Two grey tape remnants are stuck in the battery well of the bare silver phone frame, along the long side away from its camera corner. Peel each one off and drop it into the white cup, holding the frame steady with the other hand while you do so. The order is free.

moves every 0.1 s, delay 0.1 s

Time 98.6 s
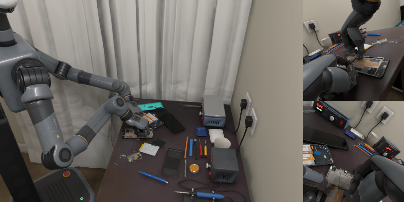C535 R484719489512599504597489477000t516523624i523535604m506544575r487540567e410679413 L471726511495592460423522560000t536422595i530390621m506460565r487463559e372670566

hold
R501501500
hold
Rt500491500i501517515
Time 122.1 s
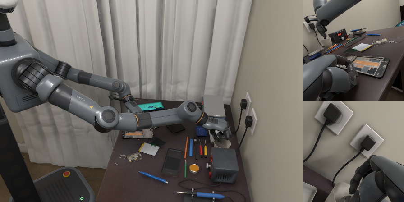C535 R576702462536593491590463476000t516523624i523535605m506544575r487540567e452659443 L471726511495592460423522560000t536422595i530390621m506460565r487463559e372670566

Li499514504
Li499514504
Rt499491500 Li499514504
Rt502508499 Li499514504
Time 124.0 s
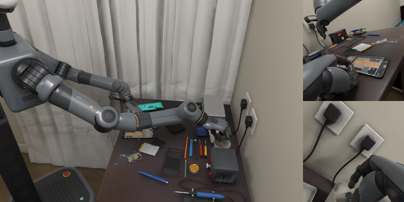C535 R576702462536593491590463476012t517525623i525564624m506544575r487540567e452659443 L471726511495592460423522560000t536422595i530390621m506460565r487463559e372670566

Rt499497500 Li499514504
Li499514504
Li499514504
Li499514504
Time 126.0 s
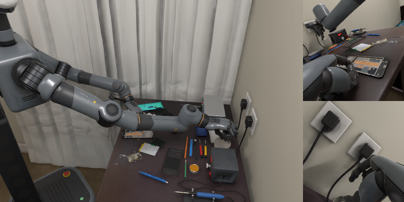C535 R582701462550586488583449478017t517523623i526570625m506544575r487540567e454658448 L471726511495592460423522560000t536422595i530390621m506460565r487463559e372670566

R486505498504500516500 Li499514504
R490504499503500514500 Li499514504
R496503500501500508500t500500501 Li499514504
Li499514504
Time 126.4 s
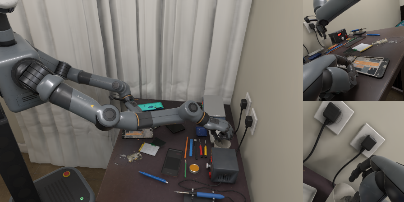C535 R577702462534594492591465477017t516523623i526570625m506544575r487540567e453658445 L471726511495592460423522560000t536422595i530390621m506460565r487463559e372670566

Li499514504
Li499514504
R501501500t501500500 Li499514504
Ri500494501 Li499514504
Ri499487497 Li499514504
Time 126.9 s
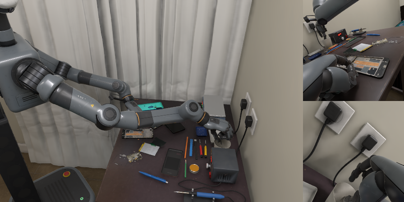C535 R577702462533594492591466477017t517523624i526570625m506544575r487540567e453658445 L471726511495592460423522560000t536422595i530390621m506460565r487463559e372670566

R501502500i499487497 Li499514504
Ri499487496 Li499514504
Ri499488495 Li499514504
Ri499488494 Li499514504
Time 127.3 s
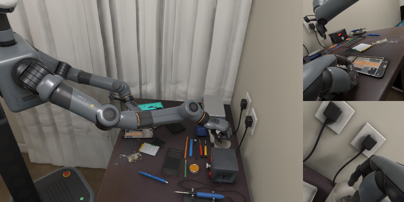C535 R577702462533594491591466477010t517523624i524554622m506544575r487540567e453658445 L471726511495592460423522560000t536422595i530390621m506460565r487463559e372670566

Ri499489494 Li499514504
Ri500492495 Li499514504
Ri500494495 Li499514504
Li499514504
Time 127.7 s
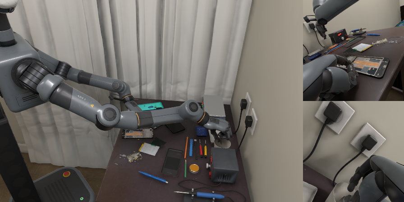C535 R577702462533594492591466477003t517523624i523541614m506544575r487540567e453658445 L471726511495592460423522560000t536422595i530390621m506460565r487463559e372670566

Ri500498497 Li499514504
Ri500498497 Li499514504
Ri500498497 Li499514504
Rt502514500i500498497 Li499514504
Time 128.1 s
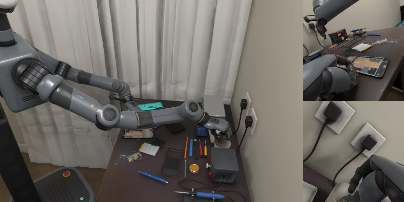C535 R577702462533594492591466477001t517523624i523538609m506544575r487540567e453658445 L471726511495592460423522560000t536422595i530390621m506460565r487463559e372670566

Rt502513500i500498496 Li499514504
Li499514504
Ri500497496 Li499514504
Ri500496495 Li499514504
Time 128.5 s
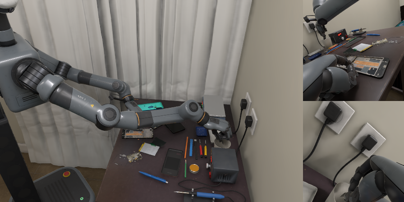C535 R577702462533594492591466477000t518530625i523539608m506544575r487540567e453658445 L471726511495592460423522560000t536422595i530390621m506460565r487463559e372670566

Li499514504
Ri500496495 Li499514504
Ri500496495 Li499514504
Li499514504
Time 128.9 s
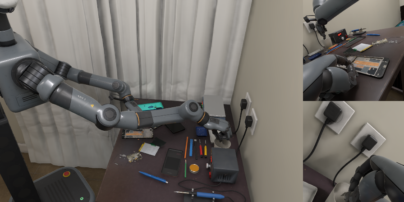C535 R577702462533594492591466477000t518531625i523539607m506544575r487540567e453658445 L471726511495592460423522560000t536422595i530390621m506460565r487463559e372670566

Li499514504
Li499514504
Li499514504
Li499514504
Ri500500503 Li499514504
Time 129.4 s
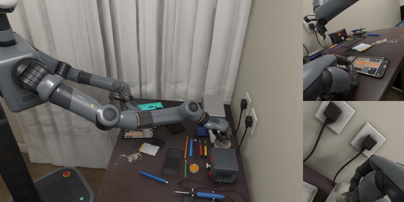C535 R577702462533594492591466477000t518531625i523539607m506544575r487540567e453658445 L471726511495592460423522560000t536422595i530390621m506460565r487463559e372670566

Li499514504
Ri500500503 Li499514504
Ri500501503 Li499514504
Ri500502503 Li499514504
Ri500502503 Li499514504
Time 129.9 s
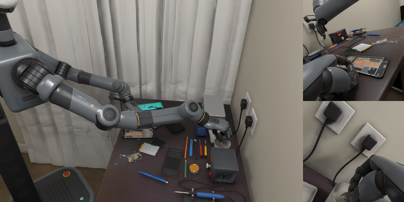C535 R577702462533594492591466477000t518531625i523539610m506544575r487540567e453658445 L471726511495592460423522560000t536422595i530390621m506460565r487463559e372670566

Ri500502503 Li499514504
Ri500502503 Li499514504
Ri500502503 Li499514504
Ri500502503 Li499514504
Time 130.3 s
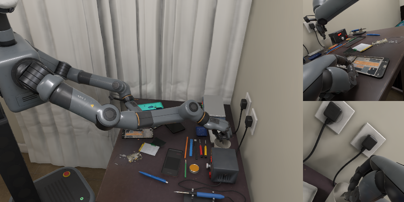C535 R577702462533594492591466477000t518532625i523542613m506544575r487540567e453658445 L471726511495592460423522560000t536422595i530390621m506460565r487463559e372670566

Ri500502503 Li499514504
Ri500502503 Li499514504
Ri500502503 Li499514504
Ri501512506 Li499514504
Ri501512506 Li499514504
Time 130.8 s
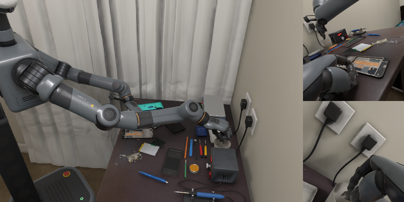C535 R577702462533594492591466477000t519533624i523544617m506544575r487540567e453658445 L471726511495592460423522560000t536422595i530390621m506460565r487463559e372670566

Ri501512505 Li499514504
Rt500501500i501508503 Li499514504
Ri501506502 Li499514504
Li499514504
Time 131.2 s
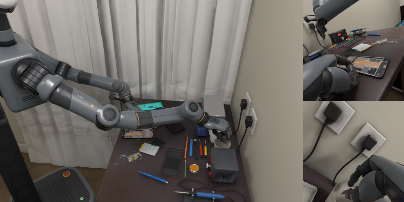C535 R577702462533594492591466477000t519536624i525559623m506544575r487540567e453658445 L471726511495592460423522560000t536422595i530390621m506460565r487463559e372670566

Li499514504
Li499514504
Li499514504
Li499514504
Li499514504
Li499514504
Li499514504
Rt512499500 Li499514504
Li499514504
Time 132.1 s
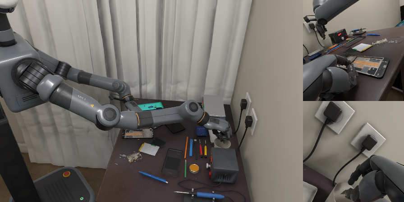C535 R577702462533594492591466477000t521536624i525561624m506544575r487540567e453658445 L471726511495592460423522560000t536422595i530390621m506460565r487463559e372670566

Rt512499500 Li499514504
Rt512499499 Li499514504
Rt512499499 Li499514504
Li499514504
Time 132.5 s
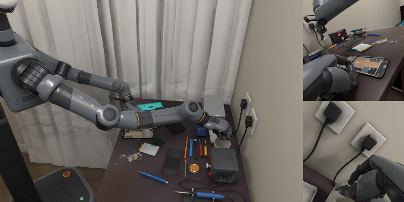C535 R577702462533594492591466477002t538534623i525561624m506544575r487540567e453658445 L471726511495592460423522560000t536422595i530390621m506460565r487463559e372670566

Rt501500500 Li499514504
Rt491501501 Li499514504
Rt489501501 Li499514504
Li499514504
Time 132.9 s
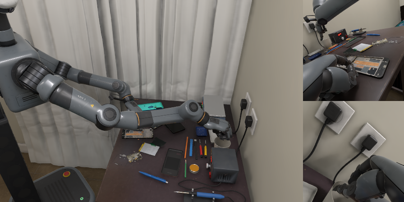C535 R577702462533594492591466477002t534534624i525561624m506544575r487540567e453658445 L471726511495592460423522560000t536422595i530390621m506460565r487463559e372670566

Rt496500500 Li499514504
Li499514504
Li499514504
Li499514504
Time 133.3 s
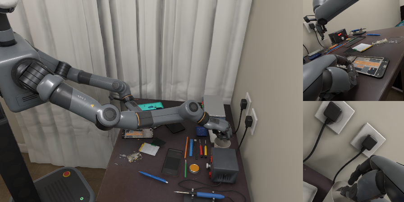C535 R577702462533594492591466477002t530535624i525561624m506544575r487540567e453658445 L471726511495592460423522560000t536422595i530390621m506460565r487463559e372670566

R502503500 Li499514504
R505505499 Li499514504
R506505499 Li499514504
Li499514504
Li499514504
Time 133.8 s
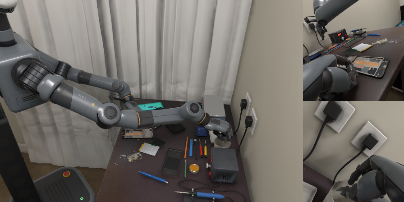C535 R578703461533594492591466477002t530535624i525561624m506544575r487540567e454657448 L471726511495592460423522560000t536422595i530390621m506460565r487463559e372670566

R501502500 Li499514504
Li499514504
Li499514504
Li499514504
Ri499490497 Li499514504
Li499514504
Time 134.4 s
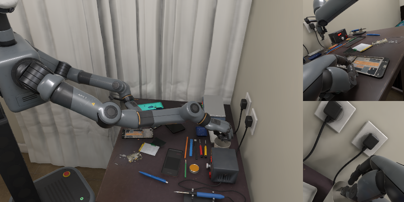C535 R578703461533594492591466477001t530535624i525560624m506544575r487540567e454657448 L471726511495592460423522560000t536422595i530390621m506460565r487463559e372670566

Ri499490497 Li499514504
Ri499494498 Li499514504
Li499514504
Li499514504
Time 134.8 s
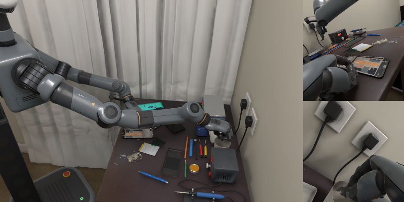C535 R578703461533594492591466477000t530534624i524549621m506544575r487540567e454657448 L471726511495592460423522560000t536422595i530390621m506460565r487463559e372670566

Li499514504
Li499514504
Li499514504
Li499514504
Li499514504
Li499514504
Li499514504
R499501500498501501500 Li499514504
